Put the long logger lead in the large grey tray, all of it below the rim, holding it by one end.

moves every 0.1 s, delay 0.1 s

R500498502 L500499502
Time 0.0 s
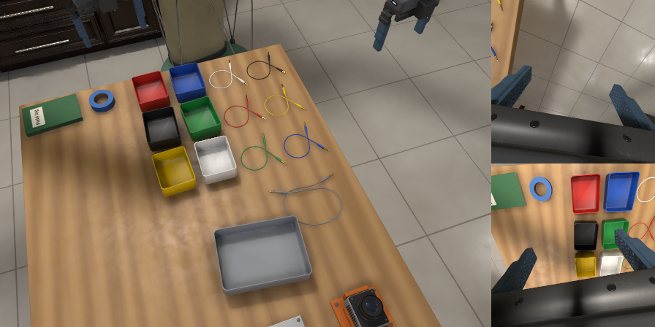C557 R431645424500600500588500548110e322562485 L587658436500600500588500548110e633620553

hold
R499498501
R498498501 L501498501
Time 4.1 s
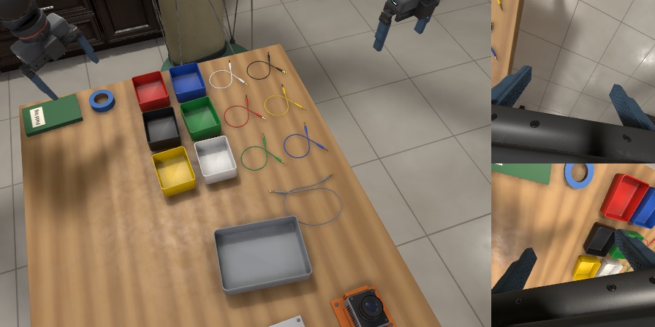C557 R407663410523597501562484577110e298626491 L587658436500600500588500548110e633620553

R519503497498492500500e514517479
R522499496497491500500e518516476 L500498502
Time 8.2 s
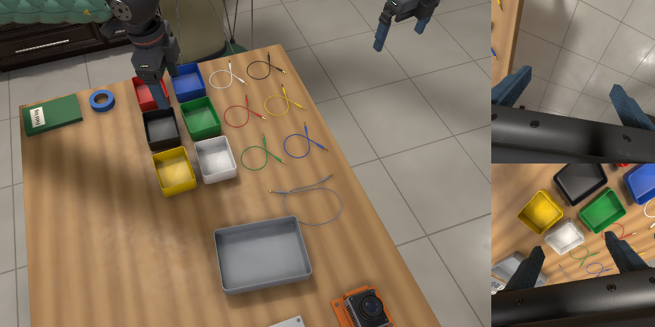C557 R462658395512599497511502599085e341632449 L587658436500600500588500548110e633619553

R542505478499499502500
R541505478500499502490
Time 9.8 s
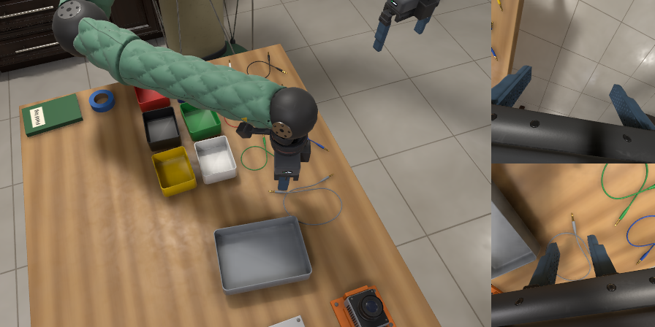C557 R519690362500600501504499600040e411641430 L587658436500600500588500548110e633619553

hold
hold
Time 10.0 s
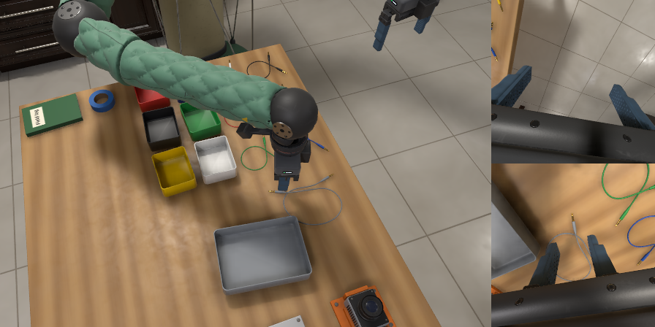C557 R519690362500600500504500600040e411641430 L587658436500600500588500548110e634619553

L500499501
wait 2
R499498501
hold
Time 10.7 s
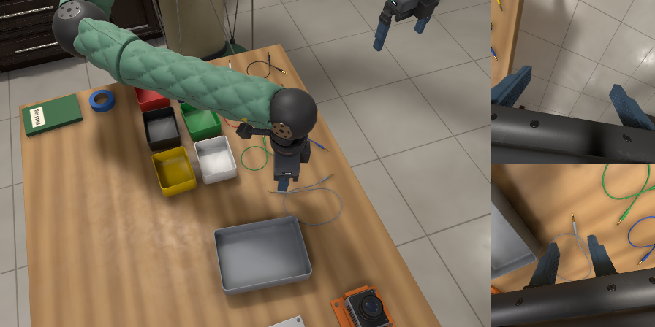C557 R519690362500600500504500600040e411642430 L587658436500600500588500548110e634619553

R497510502500501500491
R495523502500503500482
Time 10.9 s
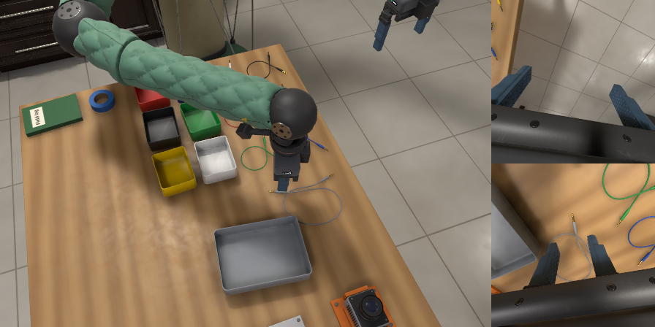C557 R519690362500600500504500600040e411642430 L587658436500600500588500548110e633619553

R495531502500504500500
R497529502500503500500
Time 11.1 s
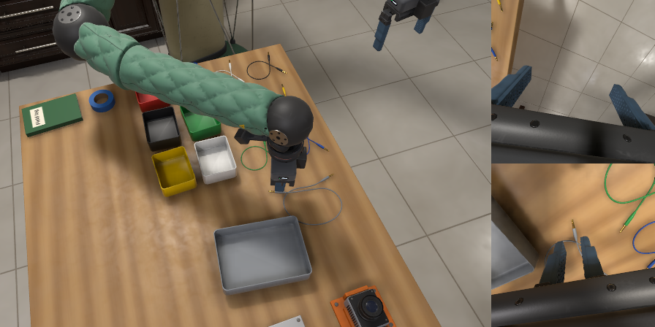C557 R518697362500600500507500600022e410644430 L587658436500600500588500548110e633620553

R499523502500502500500e511512502
R500514501
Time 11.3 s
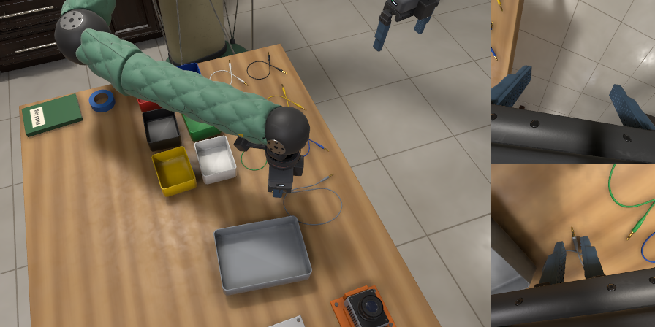C557 R517702362500600500508500600022e410648431 L587658436500600500588500548110e634620553

R500506501
hold
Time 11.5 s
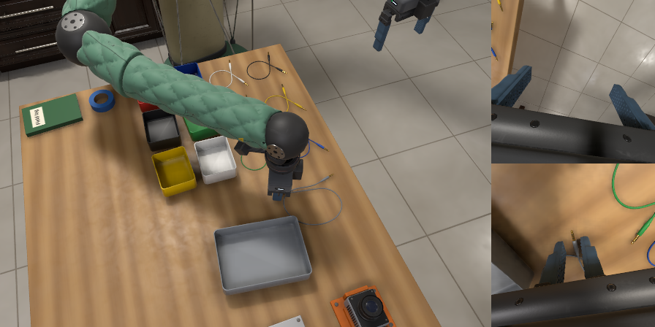C557 R517707362500600500509500600022e410649431 L587658436500600500588500548110e634619553

hold
R500498501500500500478
hold
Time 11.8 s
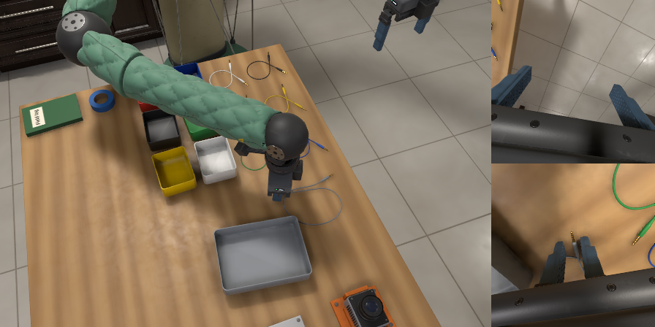C557 R517707362500600500509500600022e410649431 L587658436500600500588500548110e634619553

hold
hold
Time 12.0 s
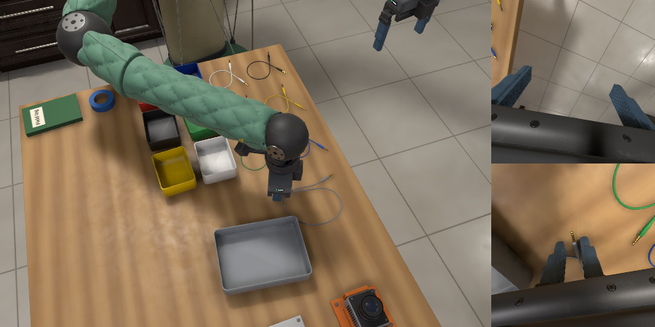C557 R517707362500600500509500600021e410649431 L587658436500600500588500548110e634619553

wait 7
R500498502
hold
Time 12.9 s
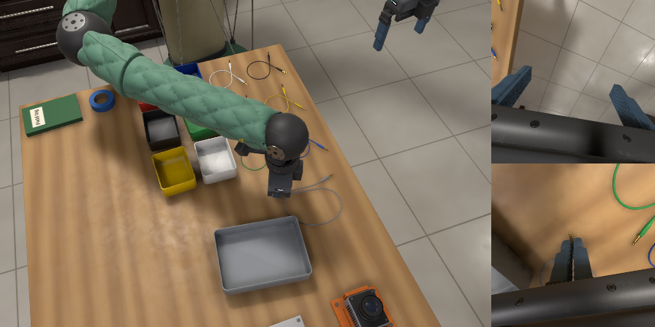C557 R517707362500600500509500600004e410649431 L587658436500600500588500548110e634619553

hold
hold
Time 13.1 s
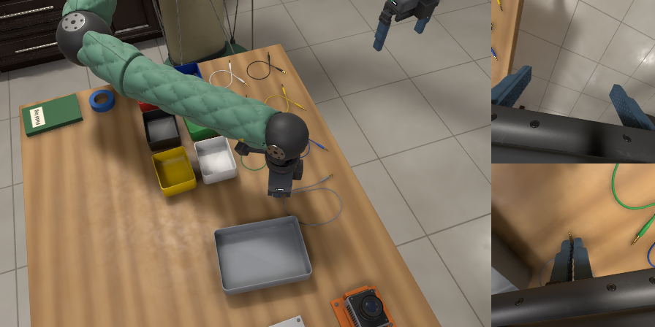C557 R518707363500600500509500600004e410649431 L587658436500600500588500548110e634619553

R500490501
R500480501499502500500
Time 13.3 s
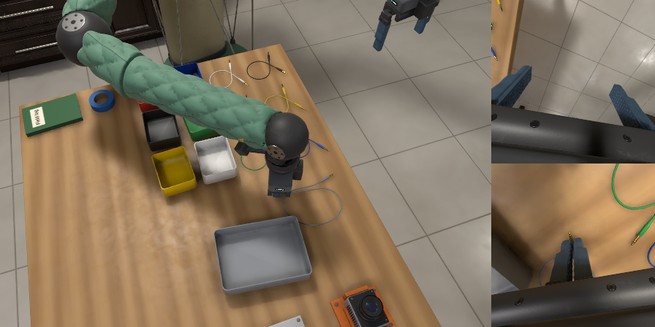C557 R518707363500600500509500600004e410649431 L587658436500600500588500548110e634619553

R500466501499504500500
R500455501500505500500
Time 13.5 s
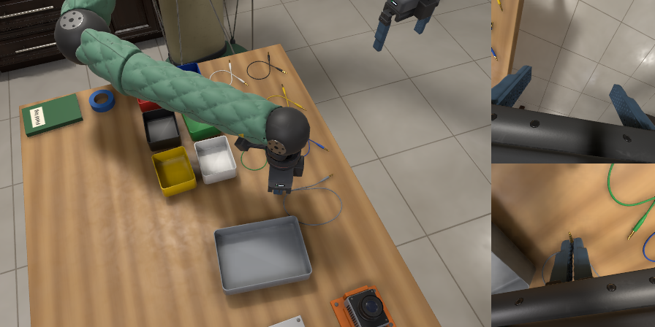C557 R518702363500600500511500599004e410648431 L587658436500600500588500548110e634619553

R501449501500505500500e513478497
R502447501500506500500
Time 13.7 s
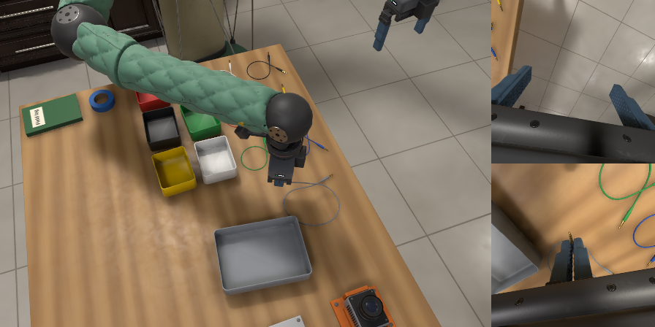C557 R518691362500600500515500599004e409644430 L587658436500600500588500548110e634619553

R502445502500507500500
R503446502500507500500
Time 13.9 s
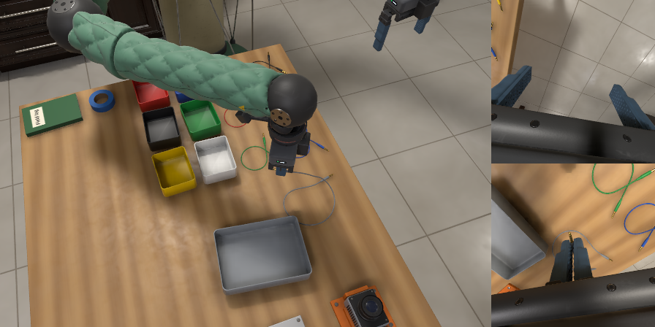C557 R518679362500600499520501598004e410638430 L587658436500600500588500548110e634619553

R503447503500507500500
R503447504500507500500e518477499 Le496503493
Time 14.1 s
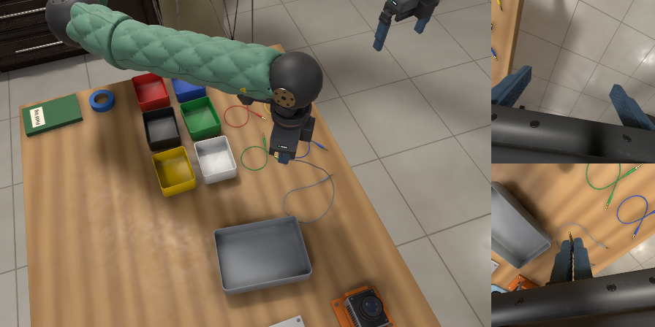C557 R519668363500600499525501597004e411634429 L587658436500600500588500548110e634619553

R502446504500507500500e518474500
R502446505500507500500
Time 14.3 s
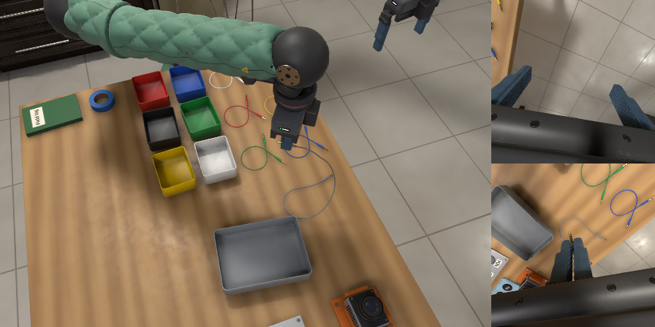C557 R519657363500600499530501595004e412628429 L587659436500600500588500548110e633619553

R502446506499507499500
R501447507499507499500e515476502
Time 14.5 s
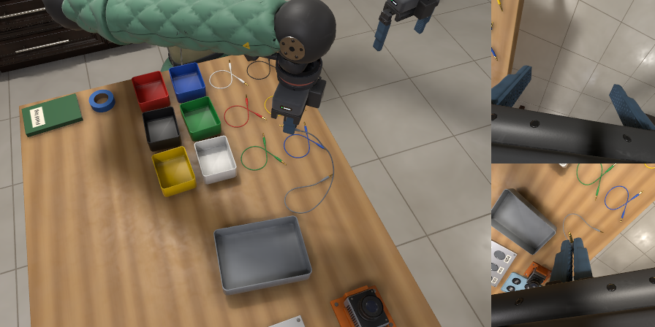C557 R520645364500600499536500593004e414622429 L587658436500600500588500548110e634619553

R500447508499507499500e512465503
R500447509498508499500e511465504
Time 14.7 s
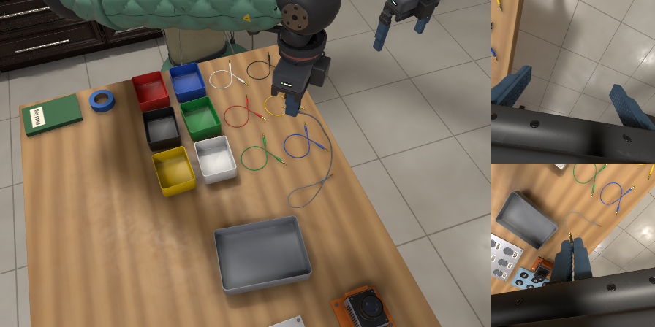C557 R520634365501600499541501591004e415617430 L587659436500600500588500548110e634619553

R499448508497508498500e508466505
R499451507497507498500e509465506
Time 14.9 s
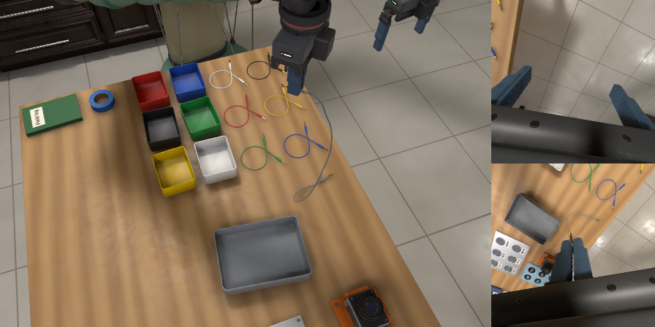C557 R520623367502600497546502589004e414608431 L587658436500600500588500548110e634619553

R497451506497507498500e509470506
R496455505496507497500e509481504
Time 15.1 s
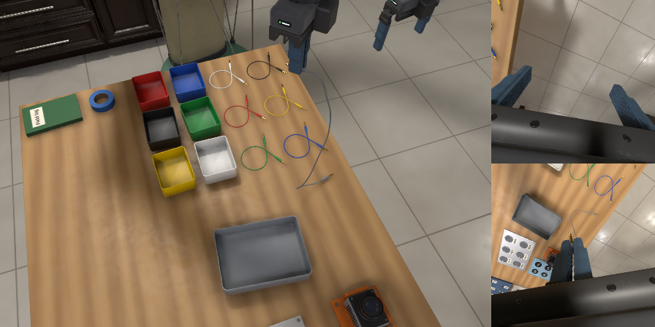C557 R520615368503600495550503587004e414599432 L587658436500600500588500548110e634619553

R495459502496507497500e509484504
R494461500497507498500
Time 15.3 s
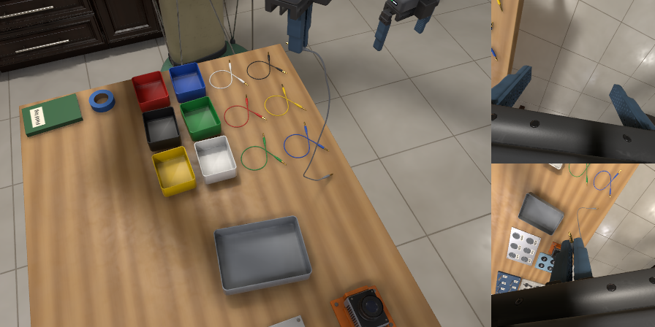C557 R519603369505599491556505583004e413594433 L587658436500600500588500548110e633619553

R493464497497507498500
R491468494497507498500
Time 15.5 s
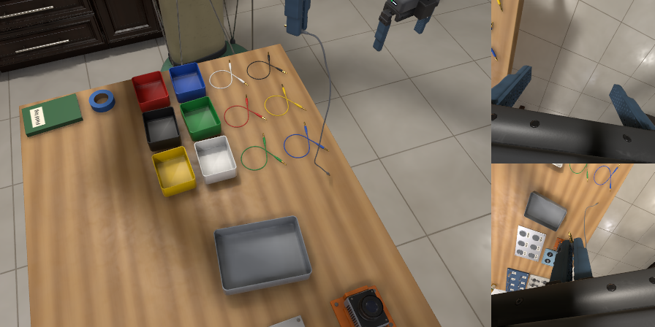C557 R517595368506599489560506580004e413590434 L587658436500600500588500548110e633619553

R489471490498507498500
R488475487498507498500
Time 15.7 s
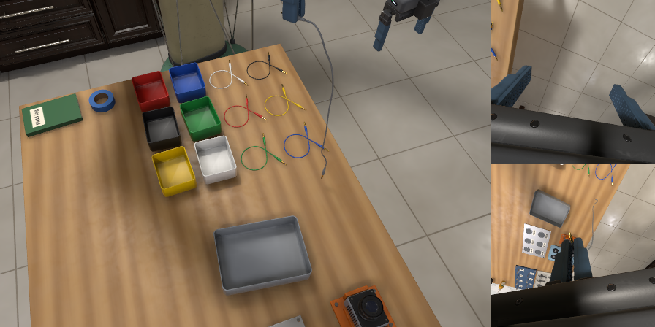C557 R515588366507599486565506576004e413587435 L587658436500600500588500548110e633619553

R488480484499507499500
R487482482499507499500
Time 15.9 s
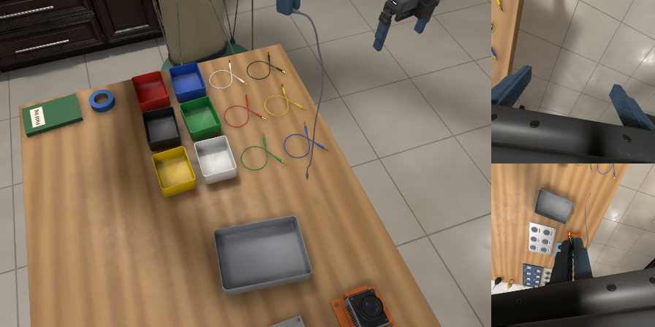C557 R513583363507599485569506573004e414585436 L587658436500600500588500548110e633619553

R486485481499508499500
R485487479499508499500e519491504
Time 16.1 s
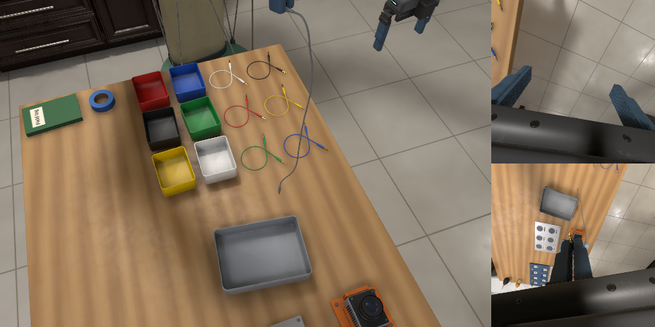C557 R510580358507599485573505569004e416582437 L587658436500600500588500548110e633619553

R485489478499507499500
R485490478499507499500
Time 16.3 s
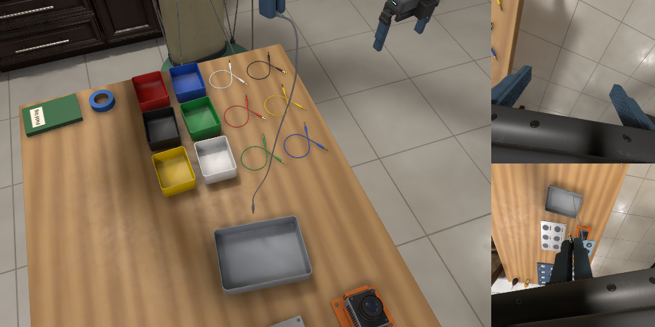C557 R508578354507598484576505565004e417580438 L587658436500600500588500548110e633619553

R486494479500507499500
R486495478500507499500
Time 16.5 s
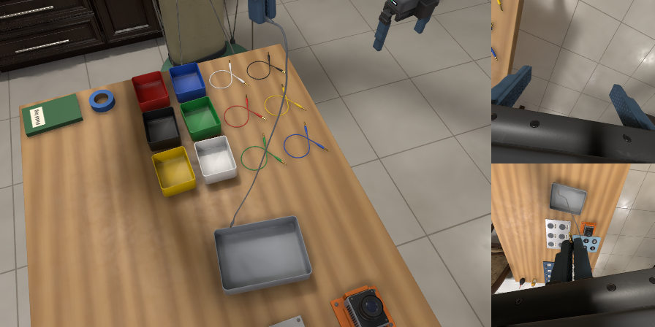C557 R504576349507598483579505561004e419578438 L587658436500600500588500548110e634619553

R487497480499507499500
R488497482497507499500
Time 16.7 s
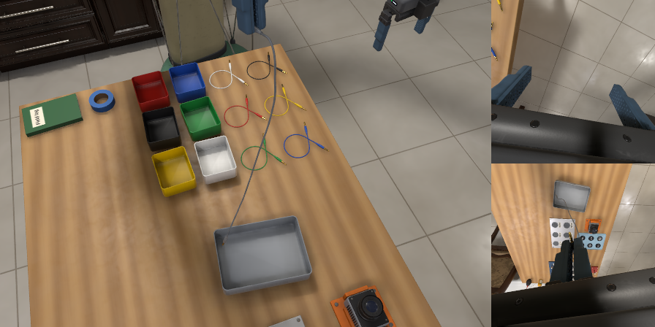C557 R501575343507598484583503556004e422577439 L587658436500600500588500548110e633619553

R488498483497507498500
R489499484497507498500
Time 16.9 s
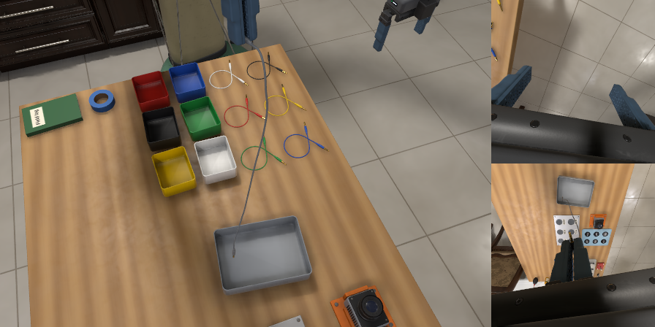C557 R498575338507598481586504551004e423577439 L587659436500600500588500548110e633619553

R490500486496507498500
R491500487496507498500
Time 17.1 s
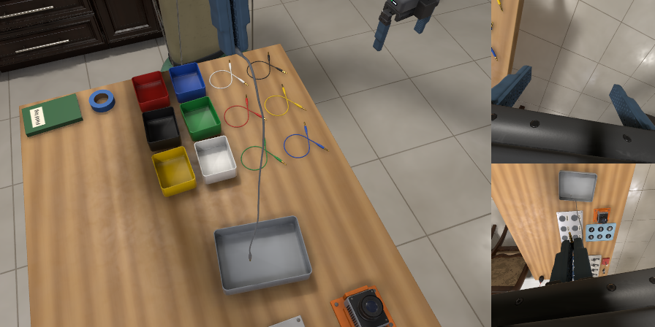C557 R496575334508597479589503546004e424577439 L587658436500600500588500548110e634619553

R492500489496506497500
R493500491496506497500
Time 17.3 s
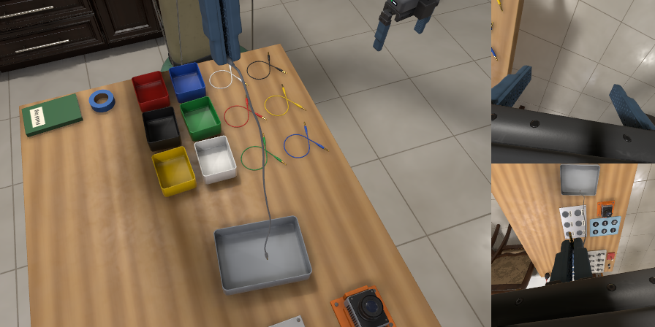C557 R494576331508597476591503542004e424577439 L587658436500600500588500548110e634619553

R493500493497506497500
R495500495498505498500
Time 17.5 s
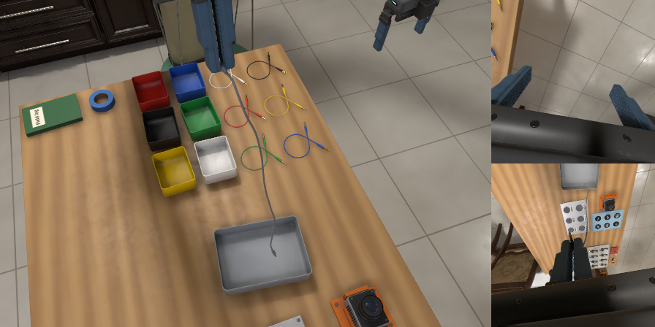C557 R493576328509596473593502537004e423578439 L587658436500600500588500548110e634619553

R497500498499504499500
R498499501499503499500
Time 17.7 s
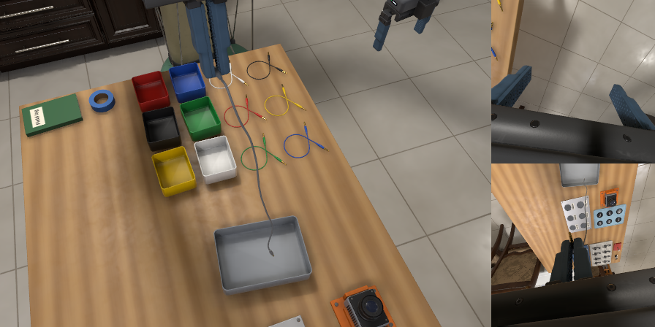C557 R492576327509595471594501534004e422578439 L587658436500600500588500548110e634619553

R499499502
hold
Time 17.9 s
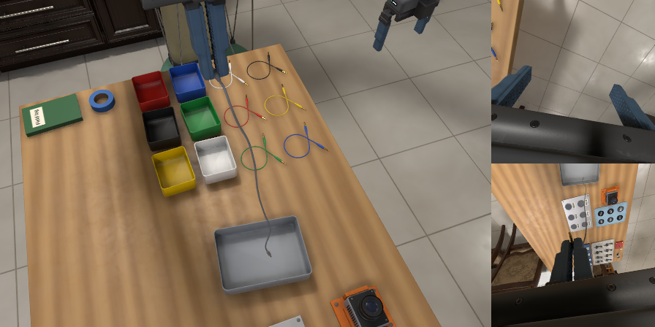C557 R491576327509595471595501532004e422578439 L587658436500600500588500548110e633619553

R500499503
hold
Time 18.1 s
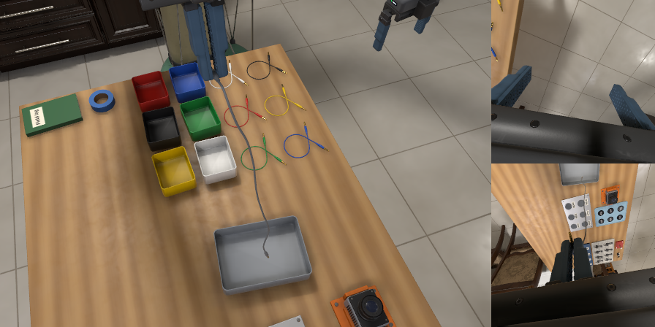C557 R491576326510595471595500532004e421578439 L587658436500600500588500548110e634619553

hold
hold
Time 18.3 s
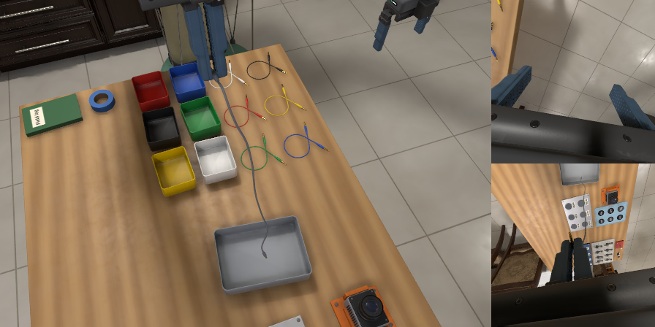C557 R491576326510595471595500532004e421578439 L587658436500600500588500548110e633619553

hold
R501498504
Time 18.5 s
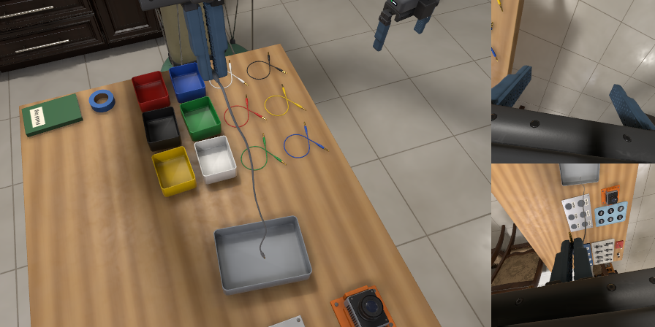C557 R491576326510595471595500532004e421578438 L587658436500600500588500548110e633619553

hold
hold
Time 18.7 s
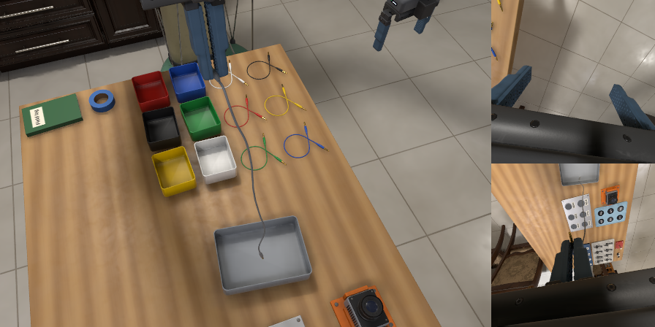C557 R492576327509595471595500532004e421578439 L587658436500600500588500548110e634619553

hold
hold
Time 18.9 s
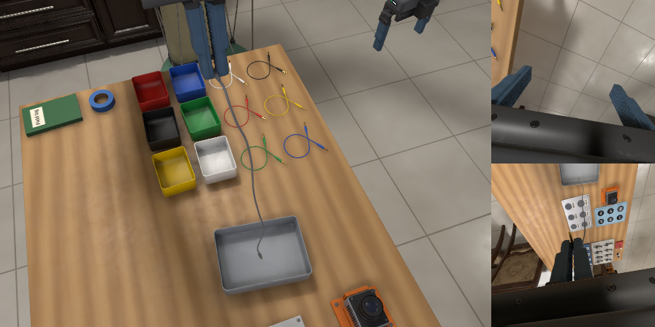C557 R491576327509595471595500532004e421578439 L587658436500600500588500548110e634619553

hold
hold
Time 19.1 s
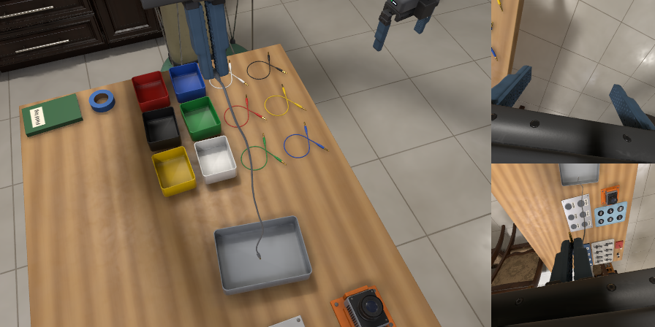C557 R491576327510595471595500532004e421578439 L587658436500600500588500548110e634619553

hold
hold
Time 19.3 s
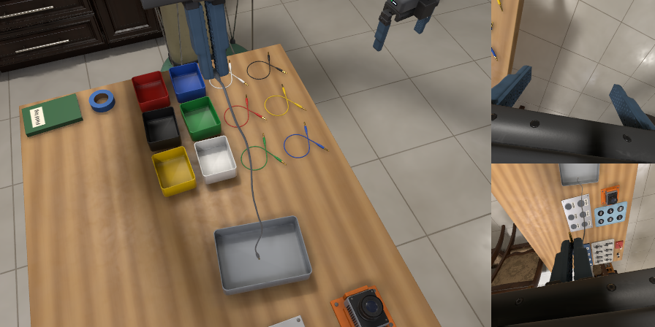C557 R492576327510595471595500532004e421578439 L587658436500600500588500548110e634619553

hold
hold
